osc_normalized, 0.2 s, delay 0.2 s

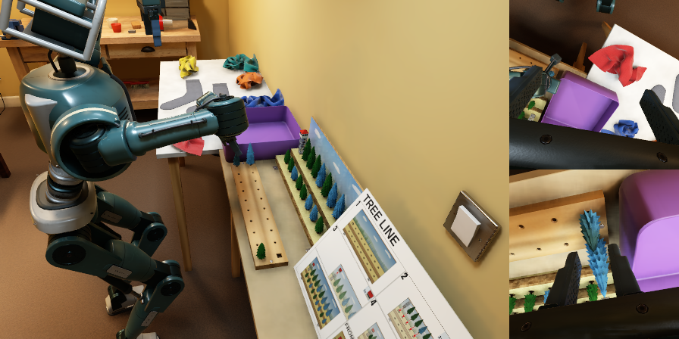R 479 -39 75, 43 -8 -90, 19 98 1, 31. L 269 103 446, 0 0 -100, 0 100 0, 110. Base. Camera 86 -974 758, 35 71 -61, 90 -42 3

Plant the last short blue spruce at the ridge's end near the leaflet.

[-0.007, -0.002, -0.118, 0.000, 0.000, 0.000, 0.43, 0.000, 0.000, 0.000, 0.000, 0.000, 0.000, -1.00, 0.000, 0.000, 0.000]
